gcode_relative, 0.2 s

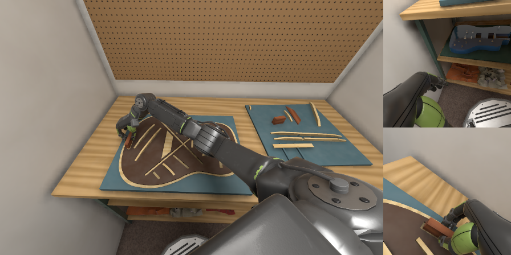R 616 9 915, -3 8 -100, 49 87 5, 12, tips 15 34 125, 23 61 126, 6 61 125, -10 42 57, -22 41 52. L 146 221 773, -8 -38 -92, -98 -13 14, 96, tips 15 12 123, 21 -106 124, 4 -106 125, -13 -107 122, -28 -104 102. Base. Head -29 46. Camera 91 -38 1433, 61 -33 -72, -48 -88 0

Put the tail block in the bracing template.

T1 G91 G1 X-1.3 Y1.2 Z2.9 A-0.1 B1.7 C-0.5 S0.0
